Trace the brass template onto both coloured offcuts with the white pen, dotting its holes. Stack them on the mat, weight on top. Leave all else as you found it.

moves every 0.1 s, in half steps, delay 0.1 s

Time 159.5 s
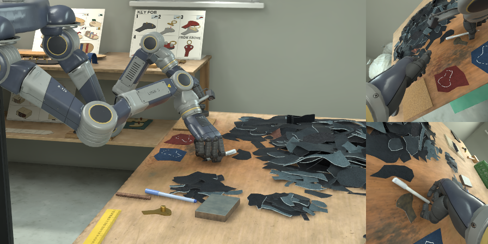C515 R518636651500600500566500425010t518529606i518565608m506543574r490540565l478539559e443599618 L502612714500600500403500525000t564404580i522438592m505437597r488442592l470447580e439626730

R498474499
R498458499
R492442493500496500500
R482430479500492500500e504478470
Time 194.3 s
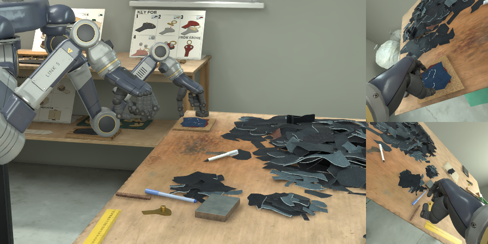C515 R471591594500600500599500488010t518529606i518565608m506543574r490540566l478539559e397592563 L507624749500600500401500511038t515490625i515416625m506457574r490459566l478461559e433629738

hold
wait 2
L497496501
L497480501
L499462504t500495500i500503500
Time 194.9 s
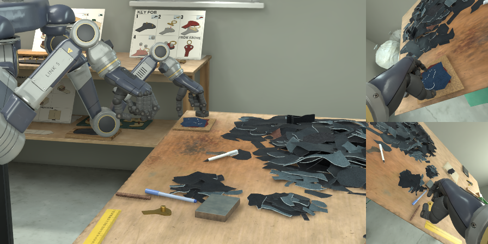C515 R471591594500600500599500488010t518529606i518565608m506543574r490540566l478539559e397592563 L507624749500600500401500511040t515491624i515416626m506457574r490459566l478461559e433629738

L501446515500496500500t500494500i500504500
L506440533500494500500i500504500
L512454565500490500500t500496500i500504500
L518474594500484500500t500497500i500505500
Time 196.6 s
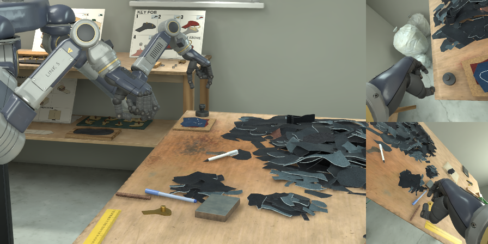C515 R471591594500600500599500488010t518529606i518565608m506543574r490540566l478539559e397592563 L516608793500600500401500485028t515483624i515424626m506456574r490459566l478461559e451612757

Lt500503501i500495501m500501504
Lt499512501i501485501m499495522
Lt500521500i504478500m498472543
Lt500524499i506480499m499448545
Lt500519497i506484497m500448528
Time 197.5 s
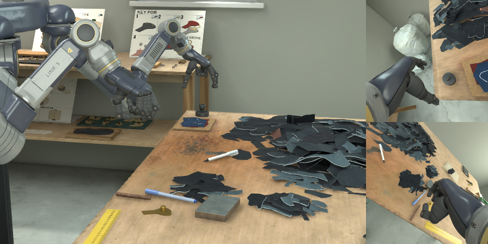C515 R471591594500600500599500488010t518529606i518565608m506543574r490540566l478539559e397592563 L516608793500600500401500485096t515512623i523394624m506399626r490459566l478461559e451612756

L498500499t500496501i500504501m500504500
L501508490t500488501i500512501m500512500
L502516480t500488501i500513501m500512500
L502524469t500487500i500512500m500512500
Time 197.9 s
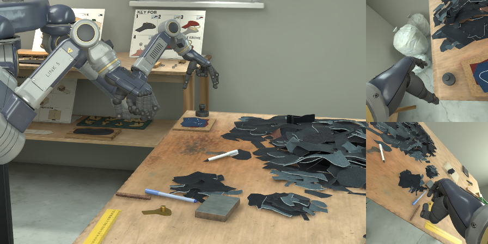C515 R471591594500600500599500488010t518529606i518565608m506543574r490540566l478539559e397592563 L516609791500600500401500485088t515505624i523402626m506402625r490459566l478461559e450613755

L504532463t500488500i500512500m500512500
L503538465t500487500i500512500m500512500
L502540473t500487500i500512500m500512500
L501540485t500496500i500501500m500501500
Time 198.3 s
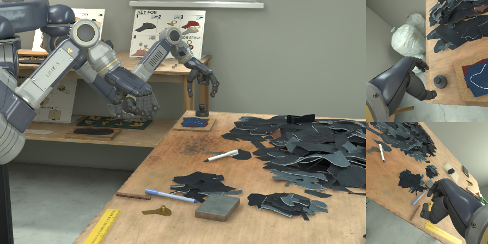C515 R471591594500600500599500488010t518529606i518565608m506543574r490540566l478539559e397592563 L517617784500600500401500486058t515490624i523417625m506416625r490459566l478461559e446618750

L499538496t500488499i500504500m500505499r500500499l501500499
L498532499t500497500i500503500m500504500r500501500l500500501
L498522499m500505500
L497510501t500496500i500503500l500500501
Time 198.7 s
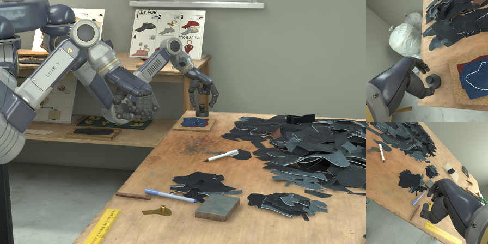C515 R471591594500600500599500488010t518529606i518565608m506543574r490540566l478539559e397592563 L517624783500600500401500485044t515481624i523421626m506421625r490459565l479461559e443621748

L497502501t501485498i500508499m500507499r500499498l500500498
Lt500501500i500501500m500501500r500499500l501500500
Lr500500501
hold
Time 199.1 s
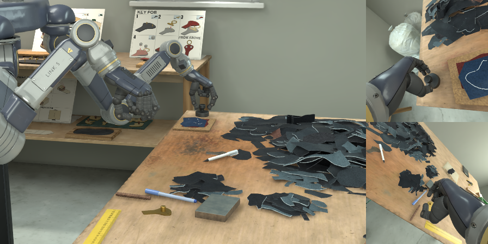C515 R471591594500600500599500488010t518529606i518565608m506543574r490540566l478539559e397592563 L517625783500600500401500485031t516473623i523428625m506427625r490459565l479461559e442622748

Lt500497500i500504500m500504500
Lt500496500
Lt500495500i500505500
Lt500496500i500505500m500505500
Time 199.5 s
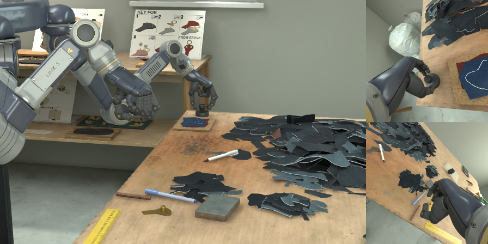C515 R471591594500600500599500488010t518529606i518565608m506543574r490540566l478539559e397592563 L517625783500600500401500485035t515478624i523428625m506428625r490460566l479461560e442622748

Li500505500
Lt500497500i500505500m500504500
Lt500497500i500505500m500505500
Lt500497500i500505500
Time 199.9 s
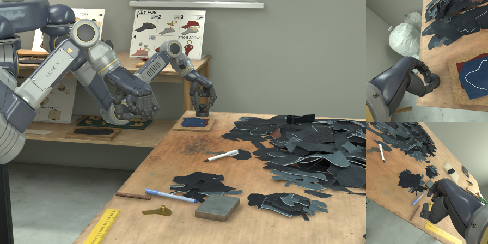C515 R471591594500600500599500488010t518529606i518565608m506543574r490540566l478539559e397592563 L517625783500600500401500485026t515474624i523434625m506433625r490460566l479461560e442622748

Lt500496500i500505500m500504500
Lt500496500i500501500m500505500
Lt500501500
Lt500497499i500503499m500501499
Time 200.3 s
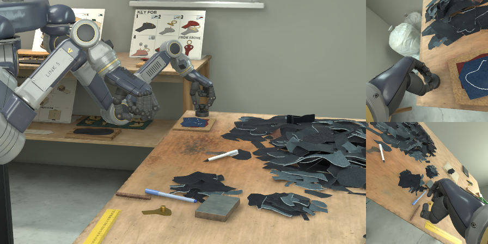C515 R471591594500600500599500488010t518529606i518565608m506543574r490540566l478539559e397592563 L517625783500600500401500485019t515472624i524438626m506437625r490460566l479461560e442622748

Lt501490497i499507498m500503498r500499498l500500498
Lt501488497r500500497
L498496499t501487497i499506498m500505498l500500497
L498482499t501487497i499507498r500500497
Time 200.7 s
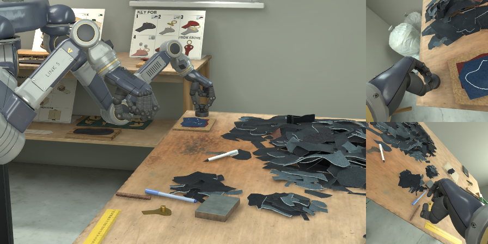C515 R471591594500600500599500488010t518529606i518565608m506543574r490540566l478539559e397592563 L517625783500600500401500485017t515471624i524439625m506438625r490460564l479461558e442622748

L499462497m499506498r500500497l501500497
L496442488501502498500t501485496i499509498
L490436472500506500500t501483495i499510497m499508497r500500497l500499498
L481452443500512500500t501482494l500500498
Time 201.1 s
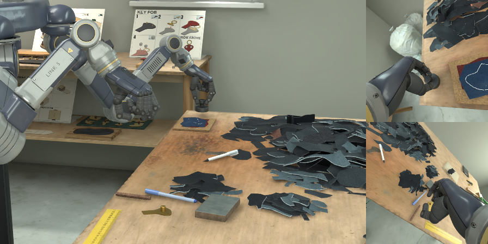C515 R471591594500600500599500488010t518529606i518565608m506543574r490540566l478539559e397592563 L517619782500600500401500486017t515470624i524439626m506438625r491460561l479460555e445619749

L474476418500518500500t502482494i498511496m500510496r499500497l500500498
L470492406500520500500r499499497l500499498
L470496406498520499500l500499498
L473498415498518499500
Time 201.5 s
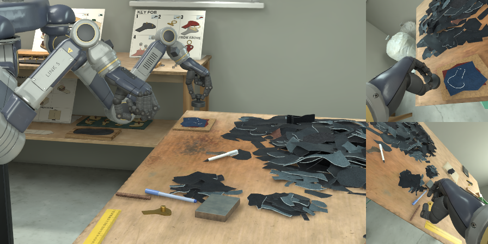C515 R471591594500600500599500488010t518529606i518565608m506543574r490540566l478539559e397592563 L513613766500600500400500498015t515470624i525440626m506439625r490460558l479460553e445621745

L477502427500516500500m500509496r500499499l500499499
L483514448499512502500
L489526469499508502500
L494528487t503481494r500498499
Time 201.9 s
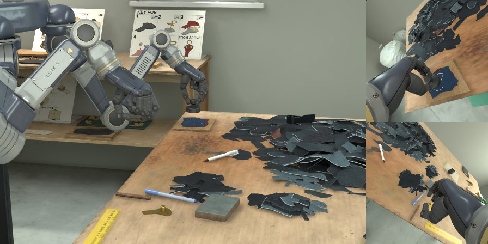C515 R471591594500600500599500488010t518529606i518565608m506543574r490540566l478539559e397592563 L508615749500600500400500510016t515470624i525440626m506439625r490459556l478458551e439625739

L497524497
L497512501
hold
L497498501
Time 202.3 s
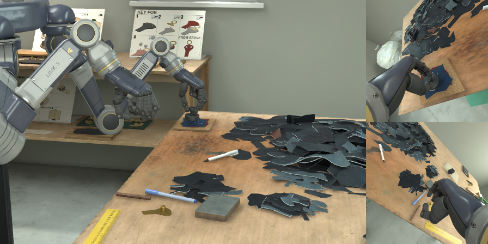C515 R471591594500600500599500488010t518529606i518565608m506543574r490540566l478539559e397592563 L508620748500600500401500511016t515470624i525440626m506439625r490457556l478458551e436627738

hold
hold
L500504500
L500512500
L498512499
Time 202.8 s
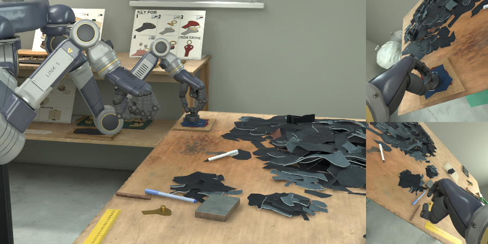C515 R471591594500600500599500488010t518529606i518565608m506543574r490540566l478539559e397592563 L508621748500600500401500511016t515470624i525440626m506439625r490457556l478458551e435628738

L497508501t502486496i498509497m500506497
L497504501t501495499i499503499m500502499
Lt500501500i500499500m500499500
Lt500502500i500498500m500498500
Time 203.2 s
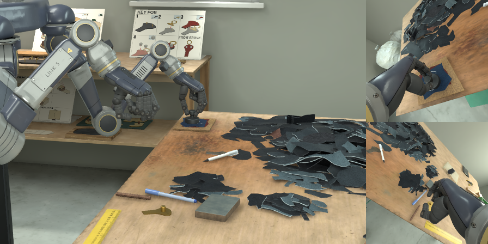C515 R471591594500600500599500488010t518529606i518565608m506543574r490540566l478539559e397592563 L508622748500600500401500511017t515471624i525439626m506439625r490457556l478458551e434628738

Lt500503500i500496500m500496500
Lt500503500i500495500m500495500
Lt500511500i500487500m500488501r500502504l501502502
Lt500511500i499488500m500489501r500501504l500501503
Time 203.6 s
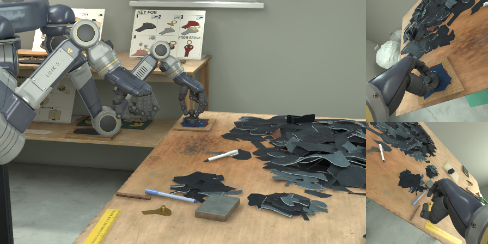C515 R471592594500600500599500488010t518529606i518565608m506543574r490540566l478539559e397592563 L508623748500600500401500511029t515476625i525433626m506432625r490457556l478459552e434628738

Lt500507500m500492500r500502507l501502506
hold
Lr500500504l500500503
Lr500500502l500500502
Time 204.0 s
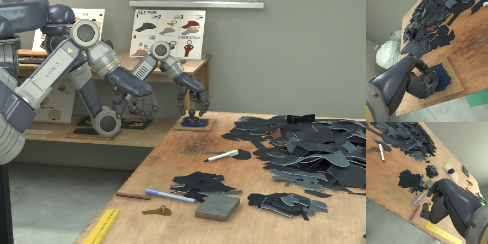C515 R471591594500600500599500488010t518529606i518565608m506543574r490540566l478539559e397592563 L508623748500600500401500511044t515483624i524424626m506424625r490459564l478460557e434628738

Lr500500502l500500502
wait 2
L498482499r500501501
L498464499
L499442502
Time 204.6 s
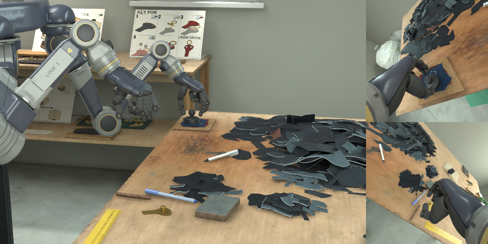C515 R471591594500600500599500488010t518529606i518565608m506543574r490540566l478539559e397592563 L508621748500600500401500511044t515483625i524424626m506424625r490459565l479461559e435628738

L497432501
L492440493
L487456487
L486462485e516484528
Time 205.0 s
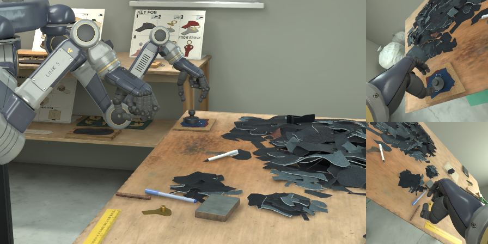C515 R471592594500600500599500488010t518529606i518565608m506543574r490540566l478539559e397592563 L507608747500600500401500511044t515483625i524424626m506424625r490460566l479460559e445621740

L486460485499502497500e507482576
L480460483e496472614
L469460471e492456626
L463462465499500502500e496444608
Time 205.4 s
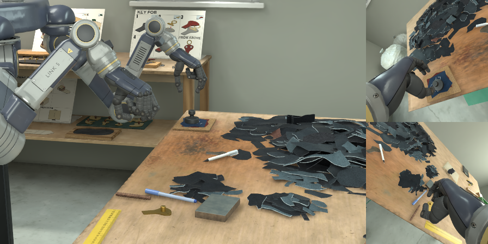C515 R471591594500600500599500488010t518529606i518565608m506543574r490540566l478539559e397592563 L504599743501600500401501511044t515483625i524424626m506424625r490460566l479460559e445615761

L467466466e503444581
L473472472e507452555
L480478479e507464536
L487486487e504476520
